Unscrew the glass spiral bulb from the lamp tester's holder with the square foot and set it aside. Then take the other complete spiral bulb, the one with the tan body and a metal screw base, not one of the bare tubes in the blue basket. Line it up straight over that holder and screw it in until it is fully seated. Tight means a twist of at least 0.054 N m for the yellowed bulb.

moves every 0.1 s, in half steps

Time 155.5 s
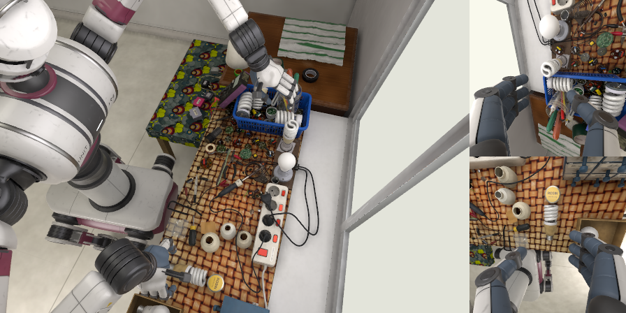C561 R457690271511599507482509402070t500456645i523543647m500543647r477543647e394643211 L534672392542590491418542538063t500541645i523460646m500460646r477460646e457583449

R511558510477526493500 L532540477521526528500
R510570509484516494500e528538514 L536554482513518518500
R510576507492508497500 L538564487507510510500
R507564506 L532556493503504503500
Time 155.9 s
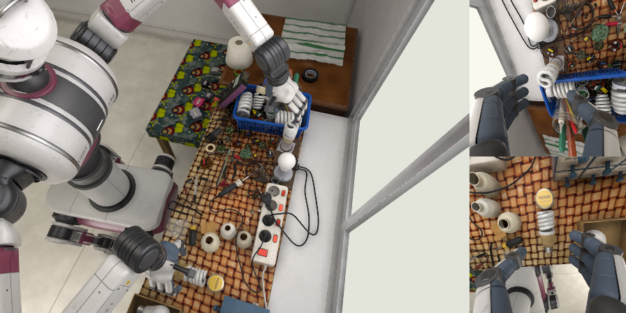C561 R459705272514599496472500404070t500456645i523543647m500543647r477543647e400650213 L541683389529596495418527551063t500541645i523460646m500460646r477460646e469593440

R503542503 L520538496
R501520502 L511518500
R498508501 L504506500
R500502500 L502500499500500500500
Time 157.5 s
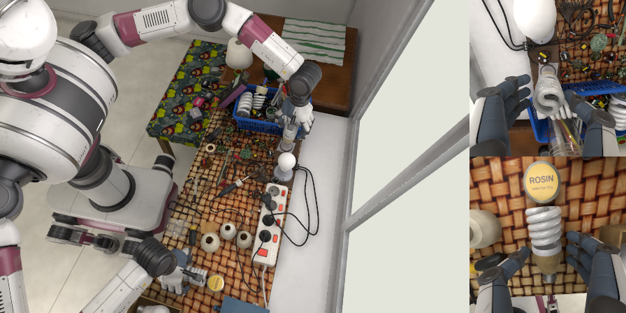C561 R460731273514599496472500404059t500462645i523539647m500539647r477539647e400660216 L547701387500600500408500539054t500536645i523464646m500464646r477464646e482616424

Rt500499500i500499500m500499500r500499500 Lt500502500i500501500m500501500r500501500
R500500500t500504500i500496500m500496500r500496500 Lt500496500i500504500m500504500r500504500
Rt500511500i500488500m500488500r500488500 Lt500496500i500505500m500505500r500505500
Rt500512500i500488500m500488500r500488500 Li500505500m500505500r500505500
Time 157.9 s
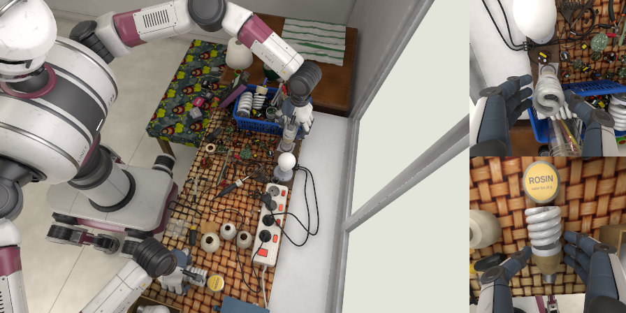C561 R460731272514599496472500404047t500467645i523532647m500532647r477532647e400660216 L547701387500600500408500539048t500533645i523468647m500468647r477468647e482616424

Rt500512500i500488500m500488500r500488500 Lt500501500i500505500m500505500r500505500
Rt500500499i500501500m500501500r500501500 Li500505500m500505500r500505500
Rt500503498i500500499m500500499r500502499 Lt500497500i500501500m500501500r500501500
Rt500508497i500498498m500498498r500501499 Lt500492499i500501500m500502500r500501500
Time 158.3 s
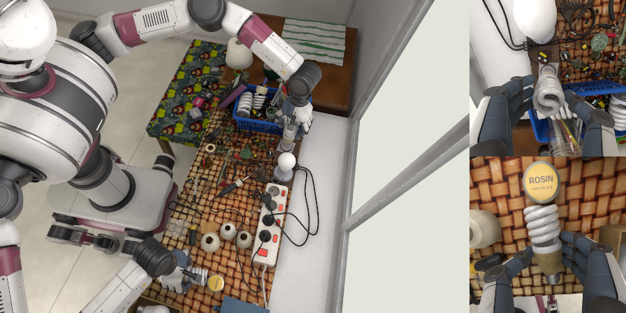C561 R460731272514599496472500404042t500470645i523530647m500530647r477528646e400660216 L547701387500600500408500539046t500534645i523472647m500470647r477472647e482616424

Rr500498499 Lt500487498i500503499m500503499r500503499
Rt500510498i500493499m500493499r500495499 Lm500504499
Lt500488498i500505499m500507499r500505499
Lm500508499
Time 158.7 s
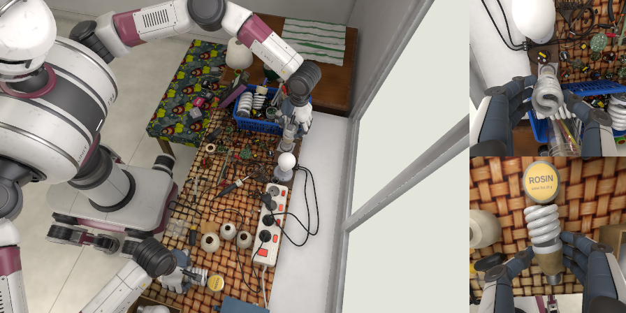C561 R460731273514599496472500404040t500472644i523529646m500529646r477526646e400660216 L547701388500600500408500539043t500531645i523475646m500470647r477475646e481616424

Ri500493499m500493499
Rt500510498
R500496500 L504500498500492500500
R498474501 L502500499500454500500m500508498
R495452502500498500500 L502500499500414500500e498486486
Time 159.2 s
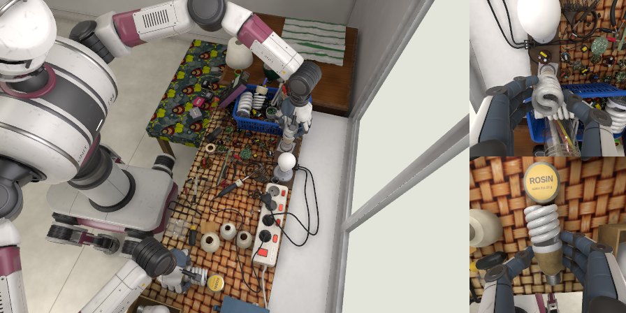C561 R459729273514599496472500404040t500472645i523529647m500529646r477526646e400659215 L547701388500600500404500527043t500531645i523477646m500470647r477477646e481615424

R497442503504490498500 L502500499500394500500
R500442504507480497500 L502498499500388500500
R509442505514462492500 L500498500500388500500
R516444506521444484500 L500500500502388499500m500509498e496484482
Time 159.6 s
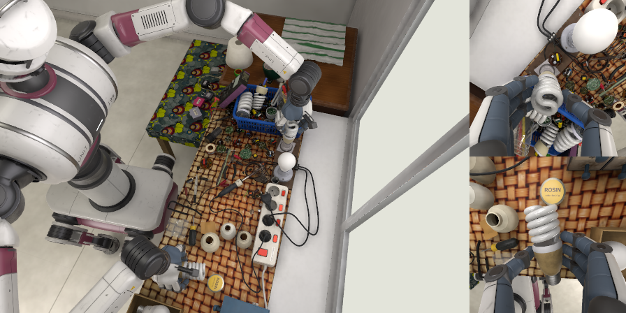C561 R460716274517598504487506401040t500472645i523529647m500529646r477526646e396652213 L546701388499600500413499450043t500530645i523477646m500469647r477477646e481613421

R523446507527430477500 L500500500502388499500
R529448507528422470500 L500498500499390498500
R532448508529420461500 L499500503499390498500
R532448508528420455500e458486494 L499498503500390500500t500492498e499496498
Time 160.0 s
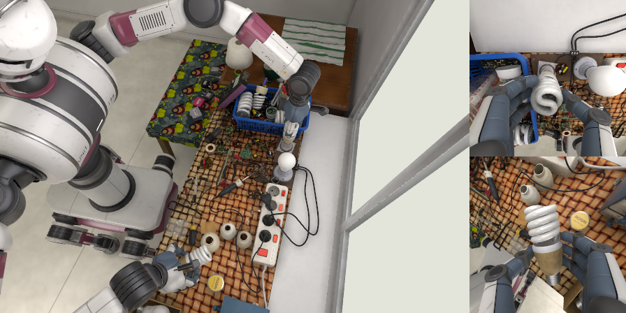C561 R465705276526590535544522413040t500472645i523529647m500529646r477526646e386645209 L547701387500600500477500403043t500529645i523477646m500469647r477476646e481609418

R532450508527424448500 L498498501501390502500
R533452510525428443500 L496500502500390500500t500493498i500499500e502502505
R532450508524434435500 L496500502500390500500
R531450510524440430500 L496500502500388500500e500500504
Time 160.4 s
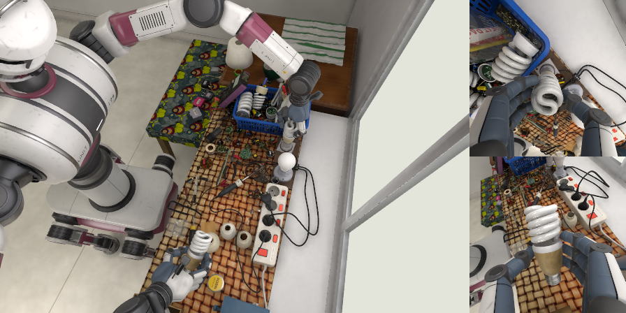C561 R472694279531568566587506452040t500472645i523529647m500529646r477526646e381644209 L547701388500600500555499416043t500530645i523476646m500469646r477477646e481610418

R531450510522444427500 L496498500501388502500t500490498i500501500
R529456511520450428500 L496500500501390502500e498500501
R518472505514470452500 L497500497500390500500t500489497m500508499e501500502
R505488502506490480500 L497498497500390500500
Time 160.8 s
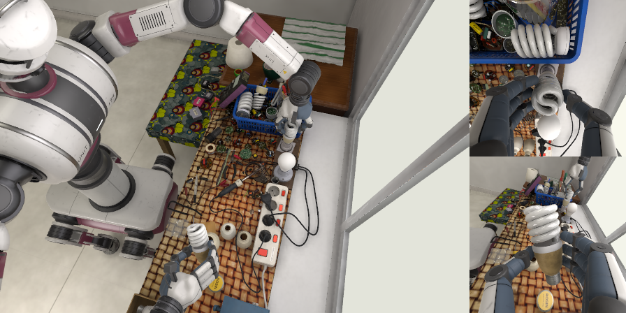C561 R478685281532543585593468481040t500472645i523529647m500529646r477526646e384649210 L547701388501600500598500483043t500530645i523477646m500470646r477477646e481610418

L495498498500390500500e501502502
L497500497500390500500
L497500497498390501500e500502500
L496498495498390501500
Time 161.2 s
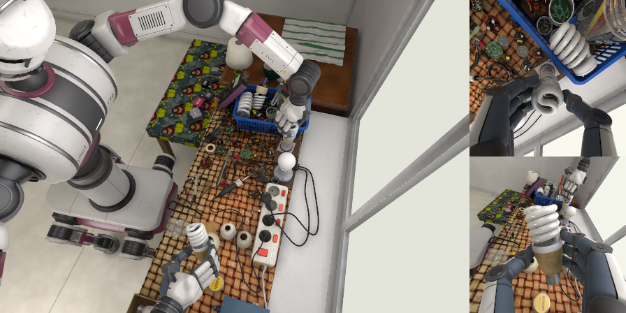C561 R478684281532541585592466481040t500472645i523529647m500529646r477526646e383649210 L547701388500600500580500559043t500530645i523477646m500470647r477477646e480610417

L498498495500390500500e501500502
L498498495500390500500
L498500496498390501500e500500500
L498498496500390500500e501502502
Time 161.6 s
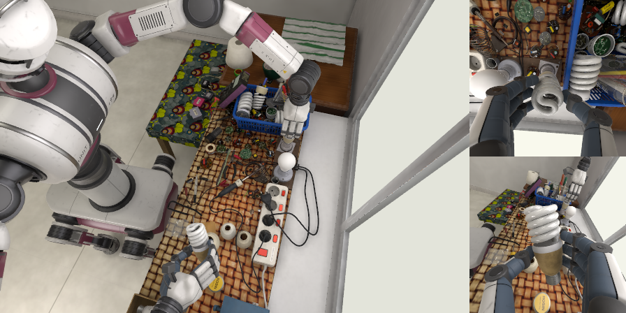C561 R478685281532541585592466481040t500472645i523529647m500529646r477526646e383649210 L547701388500600500512500599043t500530645i523477646m500470647r477477646e480609417

R500500500 L498498496500390500500
L500500496500390500500
L500498496500390500500
L500498496500396500500t500492498m500506499
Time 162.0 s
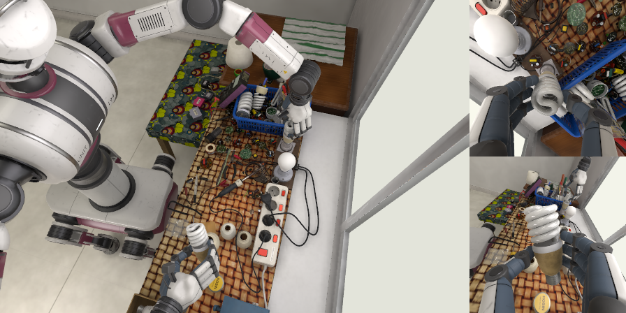C561 R478685281532541585592466481040t500472645i523529647m500529646r477526646e383649210 L546700388500600500436500577043t500530645i523477646m500470647r477477646e480608415

L501500497499432498500t500497500m500502500
L501500497499472498500t500501500i500499500m500499500r500499500
L501500497500494500500t500502500i500498500m500498500r500498500
L501500497t500503500i500496500m500497500r500496500
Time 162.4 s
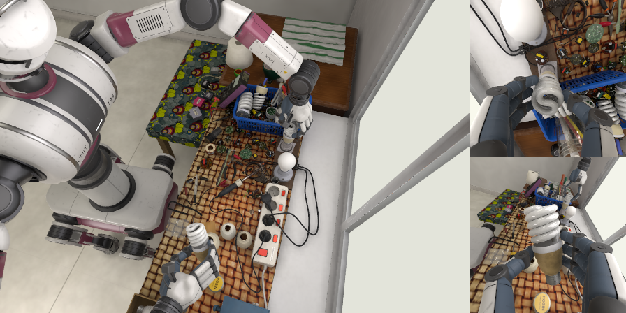C561 R478685281532541585592466481040t500472645i523529647m500529646r477526646e383649210 L547700388500600500416500554046t500532645i523476646m500468647r477476646e480607414

Lt500504500i500495500m500495500r500495500
Lt500507500i500490501r500490501
Li500491501
Lt500503500m500499500r500493501
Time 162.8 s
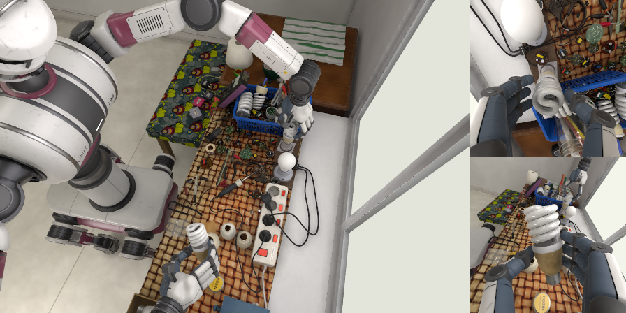C561 R478685281532541585592466481040t500472645i523529647m500529646r477526646e383649210 L547700387500600500416500554056t500537645i523468646m500464647r477468646e480607413

L498500501500520500500i500496500
L498500501500560500500t500499500
L500500500500592500500
L500500500500602500500
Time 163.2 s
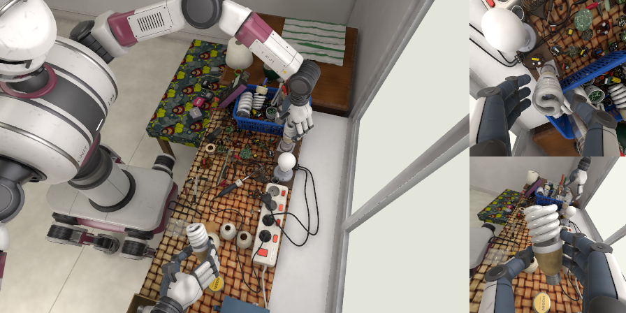C561 R478685281532541585592466481040t500472645i523529647m500529646r477526646e383649210 L546700387500600500442500581057t500538645i523464646m500464647r477465647e480608416

L500500500500604500500
L498502501501604502500
L498500501501604502500
L500500500500604500500
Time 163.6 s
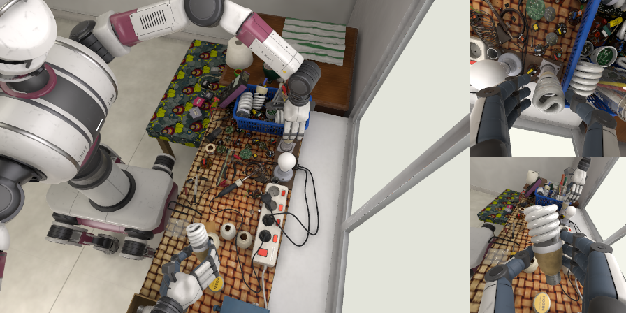C561 R478685281532541585592466481040t500472645i523529647m500529646r477526646e383649210 L546700387500600500515500599056t500538645i523464646m500464647r477464647e481611420

L500500500500604500500
L500500500500604500500
L500500500500604500500
L500502500500606500500
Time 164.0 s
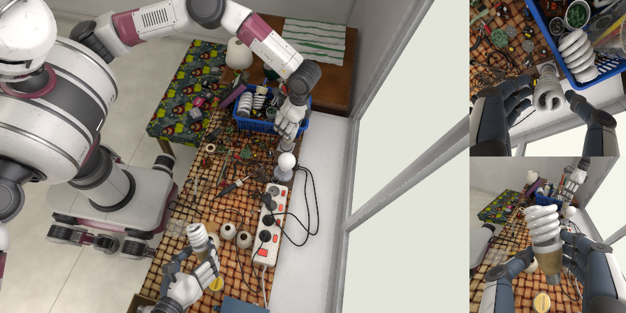C561 R478685281532541585592466481040t500472645i523529647m500529646r477526646e383649210 L546700387500600500579500561056t500538645i523464646m500464647r477464647e481614423

L500500500500606500500
L498500501500604500500e501508508
L498500501500604500500
L500500500500604500500
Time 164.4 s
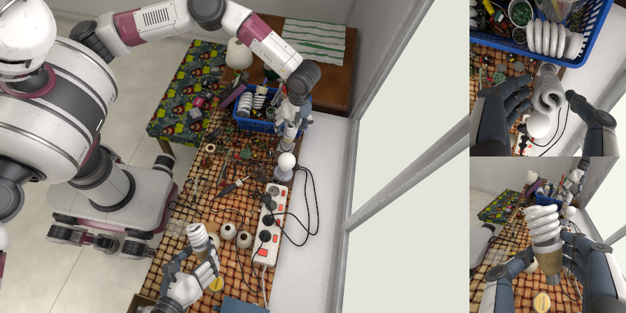C561 R478684281532541585592466481040t500472645i523529647m500529646r477526646e383649210 L546700387500600500599500488056t500538645i523464646m500464647r477464647e481616426

L501500502500604500500
L501500502500604500500
L500500500500604500500
L500500500500604500500
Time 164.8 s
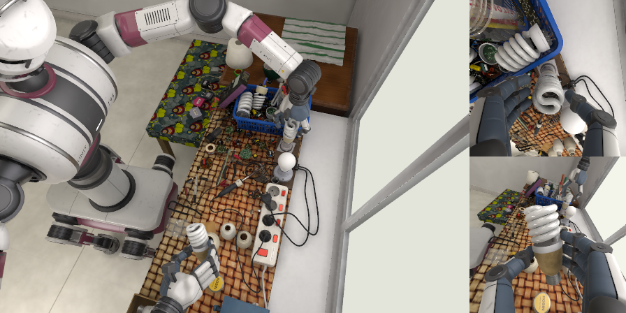C561 R478685281532541585592466481040t500472645i523529647m500529646r477526646e383649210 L546700388500600500563500422056t500538645i523464646m500464647r477464647e482619428

L500500500500604500500
L500500500500606500500
L500500500500606500500
L502500499500604500500
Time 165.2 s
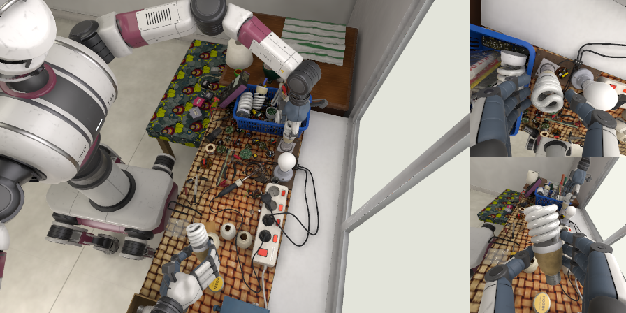C561 R478685281532541585592466481040t500472645i523529647m500529646r477526646e383649210 L546700388500600500491500400056t500538645i523464646m500464647r477464647e482621429

L502500499500604500500
L500500500500604500500
L500500500500604500500
L500500500500604500500
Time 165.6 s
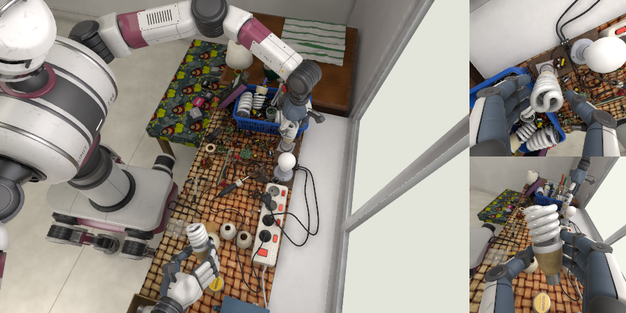C561 R478685281532541585592466481040t500472645i523529647m500529646r477526646e383649210 L546700388500600500424500435056t500538645i523464646m500464647r477464647e482624430

L500500500500604500500
L500502500500604500500e500502500
L500500500500606500500t500495500i500505500m500505500r500505500
L499498498500606500500
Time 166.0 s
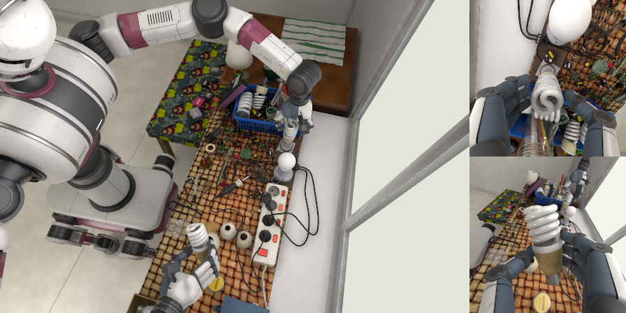C561 R478685281532541585592466481040t500472645i523529647m500529646r477526646e383649210 L547700387500600500400500506055t500537645i523465646m500464647r477465647e482624430

L500500500501584502500t500495500m500505500r500505500
L500500500501544502500t500495500i500505500m500506500r500505500
L500500500500514500500t500495500i500505500m500506500r500505500
L500500500t500498500i500501500m500501500r500501500
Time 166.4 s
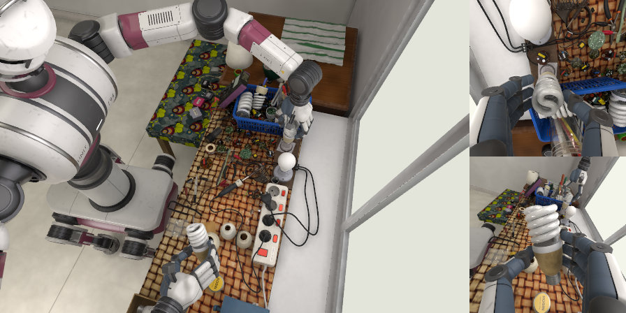C561 R478685281532541585592466481040t500472645i523529647m500529646r477526646e383649210 L546700387500600500410500544045t500532645i523471646m500470647r477471647e482625430

Lt500496499i500501500m500503499r500501499
L500500500500478500500t500492498i500502499m500505498r500502499
L500500500500436500500t500489497i500504499m500507498r500504499
L500500500500404500500
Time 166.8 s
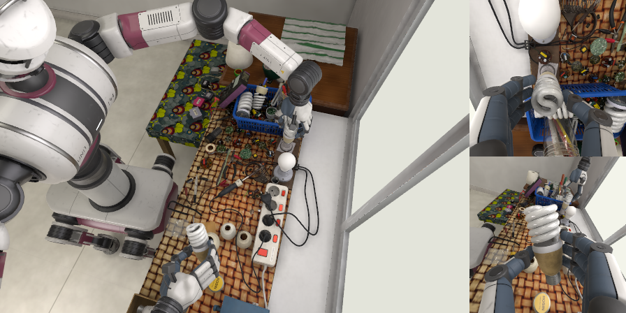C561 R478685281532541585592466481040t500472645i523529647m500529646r477526646e383649210 L546700387500600500403500525043t500530645i523473646m500469647r477473646e482625430

L500498500500394500500t500490498i500503500m500509499r500504500
L501498502500392500500t500490498i500503500
L501498502500390500500m500511498r500504499
L499498503500390500500t500490498
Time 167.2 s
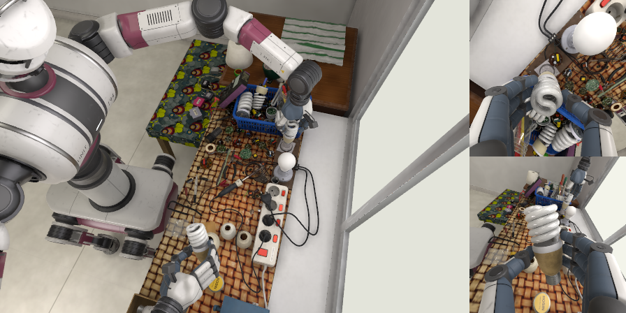C561 R478685281532541585592466481040t500472645i523529647m500529646r477526646e383649210 L547700387500600500414500448043t500529645i523476646m500469647r477476646e482624430

L499500503500390500500r500503499
L499500503500390500500
L496498502500390500500t500491498r500502500
L496498502501392502500e499484494
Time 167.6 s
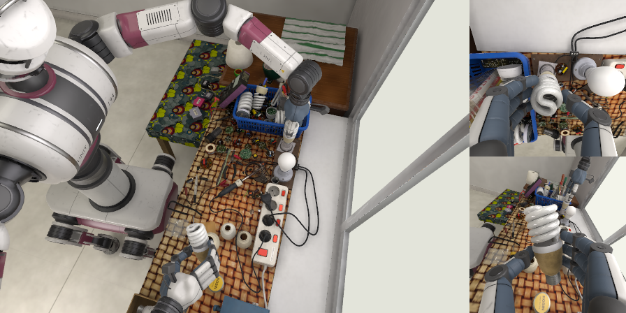C561 R478685281532541585592466481040t500472645i523529647m500529646r477526646e383649210 L547700387501600500478500402043t500529645i523477646m500469647r477476646e482622429

L496500502501392502500t500492498i500499500
L496500500500390500500m500510498r500501500
L494498501500390500500
L494498501501392502500
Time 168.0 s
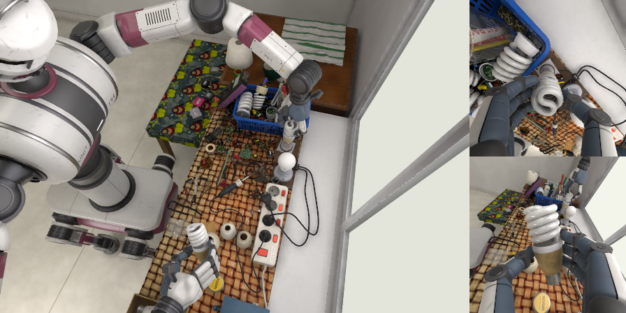C561 R478685281532541585592466481040t500472645i523529647m500529646r477526646e383649210 L547700388501600500555499417043t500530645i523476646m500470647r477476646e482619428

L495500498501392502500m500509498
L495500498500390500500t500490498i500501500r500502499
L494498496500390500500
L494500496500392500500t500489498e498482486
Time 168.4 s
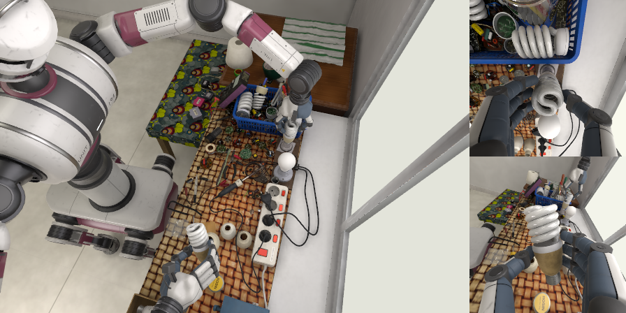C561 R478685281532541585592466481040t500472645i523529647m500529646r477526646e383649210 L547700388501600500598500482043t500530645i523476646m500470647r477477646e481617426

L496500495498392501500r500501500
L496498495498392501500
L496500495500392500500
L498500495501390502500
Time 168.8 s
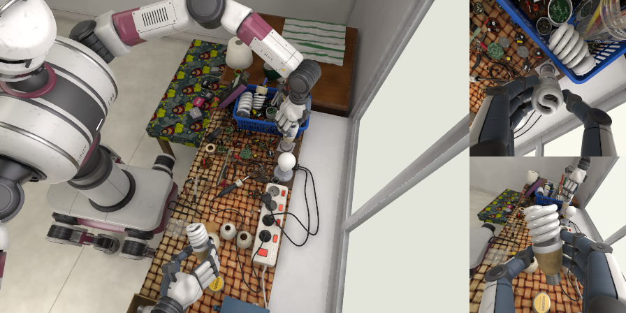C561 R478685281532541585592466481040t500472645i523529647m500529646r477526646e383649210 L547700388501600500581499558042t500530645i523477646m500470647r477477646e481613424

L498498495498390501500t500490498i500499500r500501500
L498500495498392501500t500491498
L498500495500392500500m500508499
L500500496500392500500e498484477
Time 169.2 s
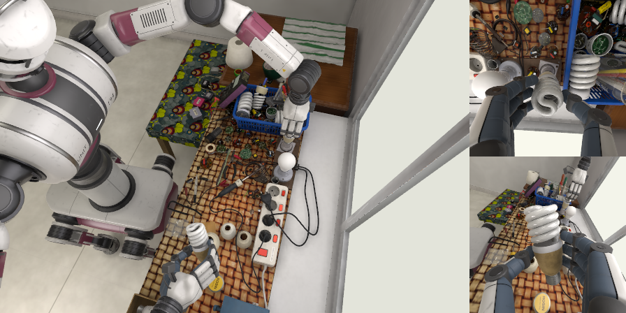C561 R478685281532541585592466481040t500472645i523529647m500529646r477526646e383649210 L546700388500600500514500599043t500530645i523476646m500470647r477477646e481611421

L500500496500392500500
L500498496500390500500
L501500497500390500500
L501500497499410498500t500495499m500504499r500501500
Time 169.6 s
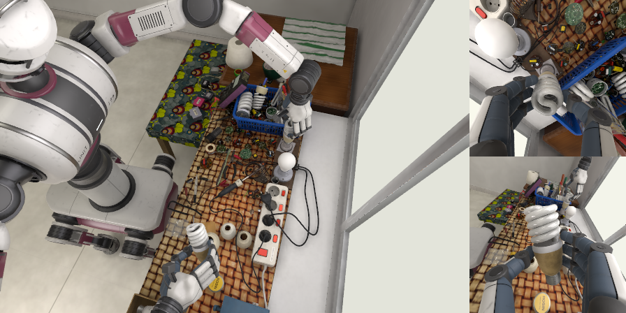C561 R478685281532541585592466481040t500472645i523529647m500529646r477526646e383649210 L546700388500600500439499579043t500530645i523476646m500470647r477477646e480608416

L501500497499450498500t500499500m500501500r500501500
L499500498500482500500t500501500i500499500m500499500r500499500
Lt500503500i500497500m500497500r500497500
Lt500504500i500495500m500496500r500495500
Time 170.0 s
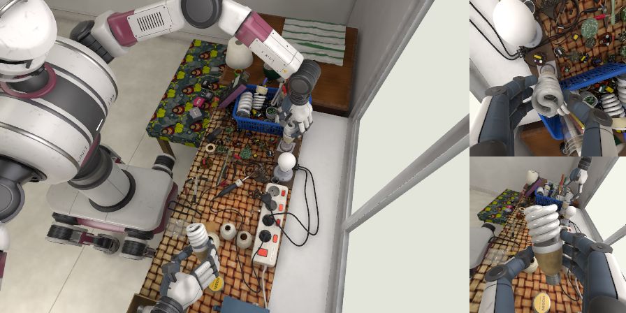C561 R478685281532541585592466481040t500472645i523529647m500529646r477526646e383649210 L546700387500600500422500563046t500532645i523475646m500468647r477476646e480607415

L500500500t500507500i500491500m500493500r500489500
Li500491501m500496500
Lt500503500
L500500500m500500499r500496500
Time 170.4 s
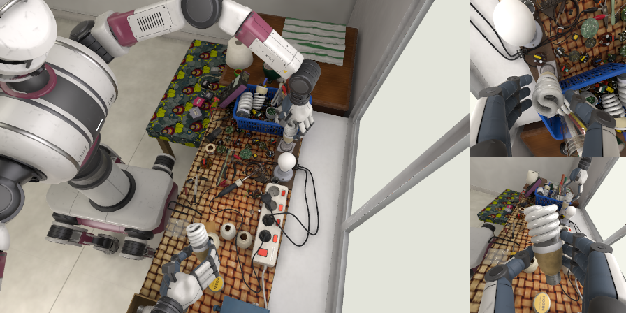C561 R478685281532541585592466481040t500472645i523529647m500529646r477526646e383649210 L546700387500600500422500563057t500538645i523466646m500463647r477466646e480607415

L500500500500518500500t500502499i500496500m500499499r500496500
L500500500500556500500t500502500i500497500
L500500500498586501500
L498500501500596500500m500499500
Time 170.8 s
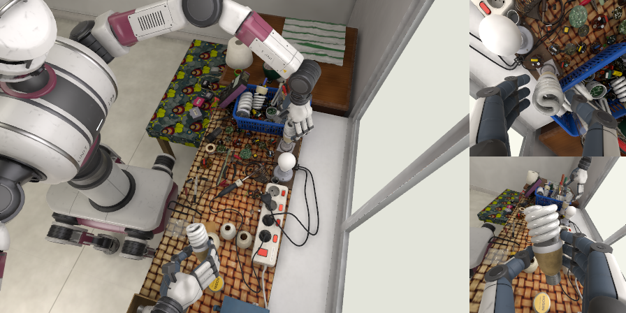C561 R478685281532541585592466481040t500472645i523529647m500529646r477526646e383649210 L546699387500600500449500586059t500539645i523463647m500463646r477463646e480609418

L498500501500596500500
L499500498500596500500
L500500500500598500500
L500500500500598500500e501508508
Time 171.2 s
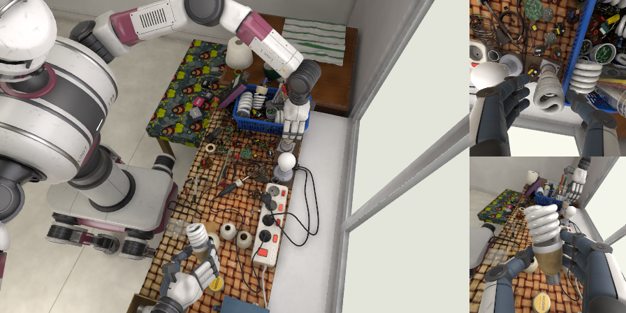C561 R478685281532541585592466481040t500472645i523529647m500529646r477526646e383649210 L546699387500600500518500598060t500540645i523463647m500462646r477462646e481611421

L500502500500596500500
L500500500500596500500
L499500503500598500500
L500500500500598500500
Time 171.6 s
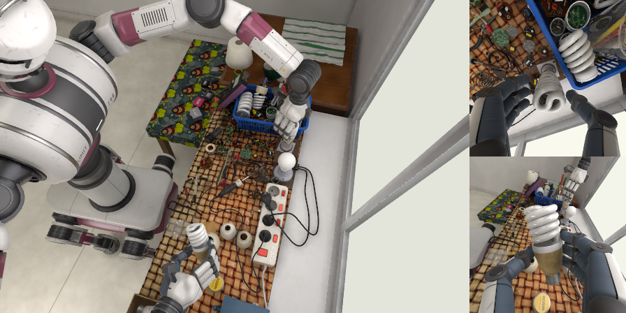C561 R478685281532541585592466481040t500472645i523529647m500529646r477526646e383649210 L546699387500600500578500562060t500540645i523463647m500462646r477462646e481613424

L500500500500596500500
L500500500500596500500
L500500500500598500500
L498500501500598500500
